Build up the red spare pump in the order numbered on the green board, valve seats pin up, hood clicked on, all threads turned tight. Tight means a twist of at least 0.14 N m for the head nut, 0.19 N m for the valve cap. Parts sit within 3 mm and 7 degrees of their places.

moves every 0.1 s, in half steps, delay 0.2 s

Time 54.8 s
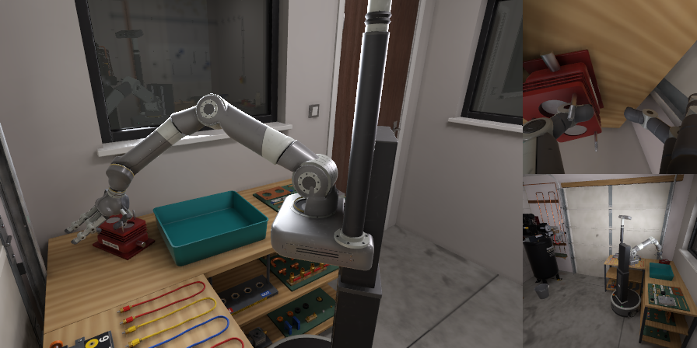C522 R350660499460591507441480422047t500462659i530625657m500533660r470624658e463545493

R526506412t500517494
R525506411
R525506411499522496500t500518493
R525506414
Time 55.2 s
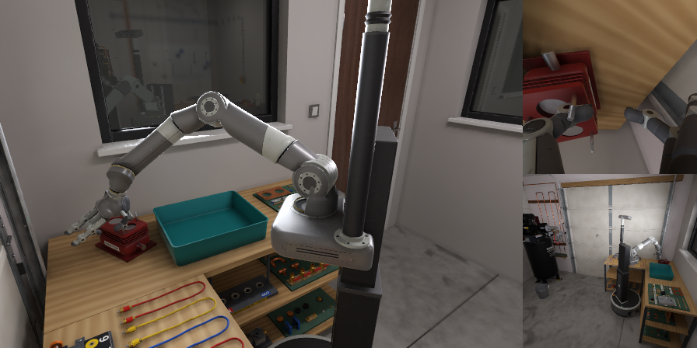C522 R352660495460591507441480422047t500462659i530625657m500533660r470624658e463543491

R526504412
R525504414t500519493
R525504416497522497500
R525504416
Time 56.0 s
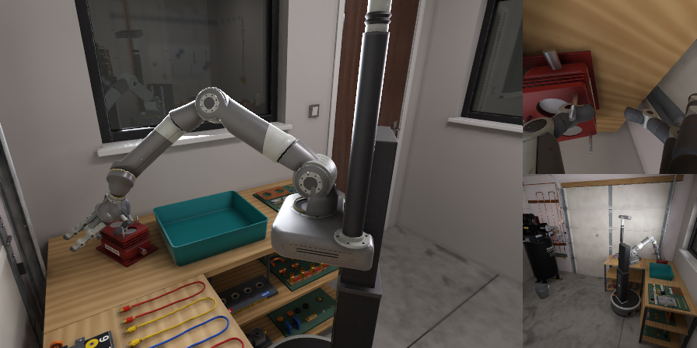C522 R355660488460591508440480422045t500464659i530625657m500533660r470624658e464539487

hold
hold
hold
Rt500516493
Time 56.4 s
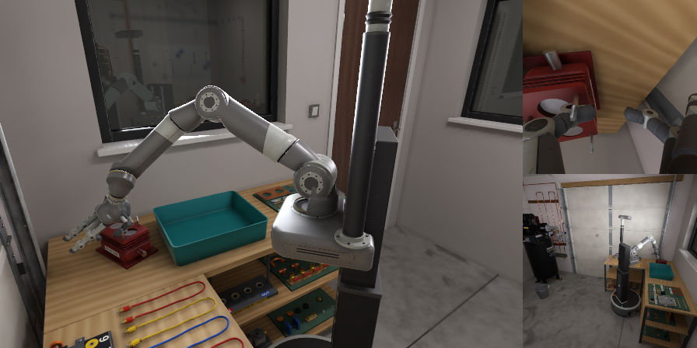C522 R356660486460592508439480423043t500466658i530625657m500533660r470624658e464538485

hold
R512502444t500515494
Rt500514494
hold
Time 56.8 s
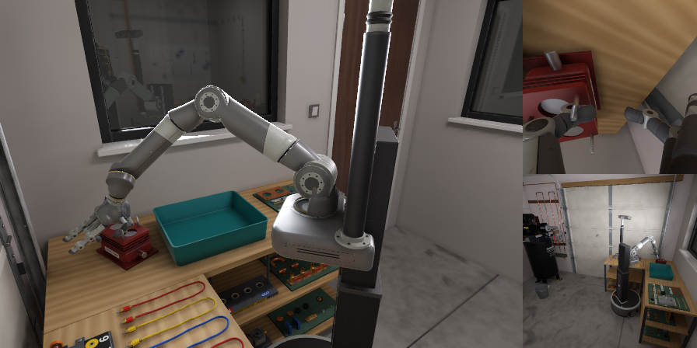C522 R357660485461592508438480424042t500467658i530625657m500533660r470624658e464538484

R510502448t500513495
hold
Rt500512495
R509502447
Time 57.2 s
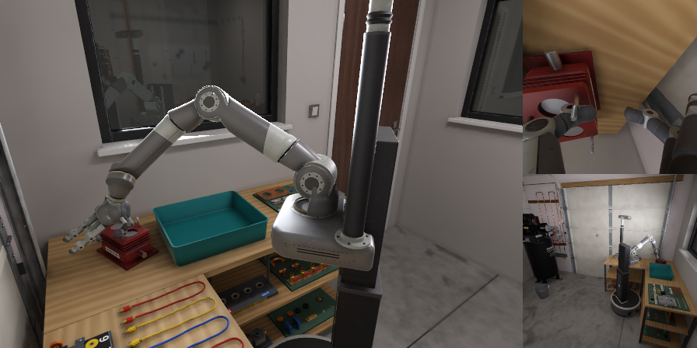C522 R357660485461592508438480424042t500467658i530625657m500533660r470624658e464538483

hold
Rt500512496
Rt500512496
Rt500512496
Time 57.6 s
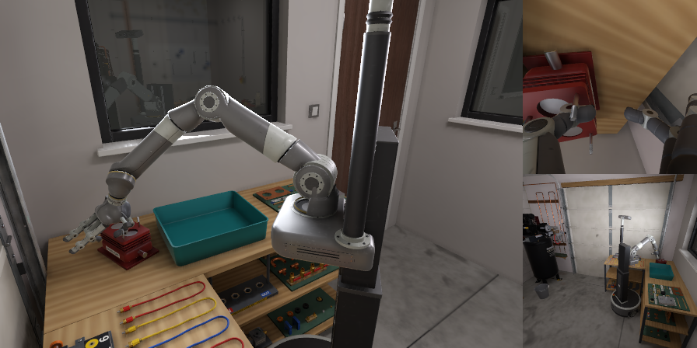C522 R357660485461592508438480424043t500466658i530625657m500533660r470624658e464538484

hold
hold
R514504437t500512495
R516504430
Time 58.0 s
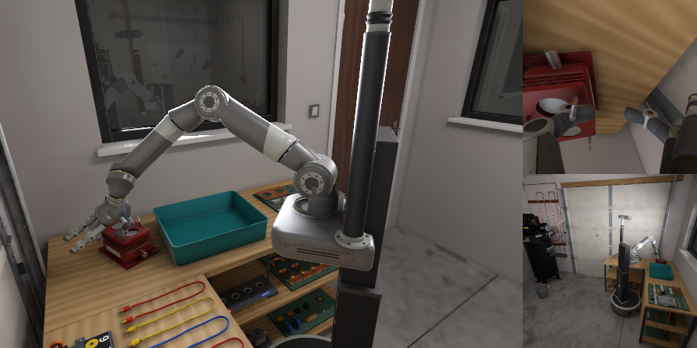C522 R357660485461592508438480424045t500465658i530625657m500533660r470624658e464538484

R519504425t500513495
R523504423
R525504419
R526504418t500515495e495488449
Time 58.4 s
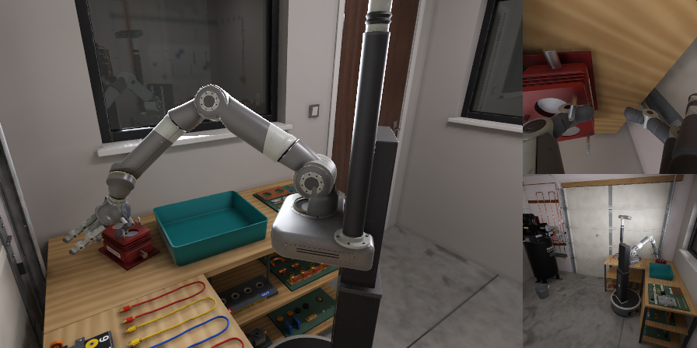C522 R358660484460591508439480423046t500463658i530625657m500533660r470624658e464537483

R528504417497518497500e495486446
R529504415
R528504414
R529504412497520497500t500516494
